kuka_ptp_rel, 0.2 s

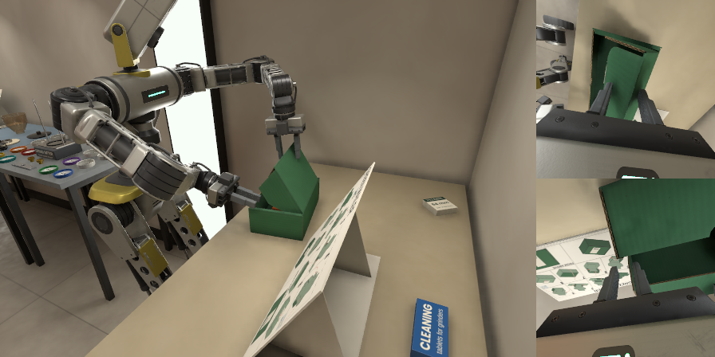R joints 70 17 -125 119 -13 -108 121, 418 -52 111, 97 -1 -26, 1 100 2, 25. L joints 94 32 -95 97 88 -84 -25, 477 113 194, 11 -1 -99, 99 1 11, 44. Torso joints 422. Base. Camera 725 -754 548, -31 84 -43, 94 33 -4

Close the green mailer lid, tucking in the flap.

R: PTP_REL {A1 -2.00, A2 9.29, A3 1.28, A4 4.68, A5 -6.37, A6 3.07, A7 -3.36}
L: PTP_REL {A1 -0.43, A2 0.87, A3 -0.53, A4 2.53, A5 -1.72, A6 1.09, A7 1.95}
L: GRIP(43.8)
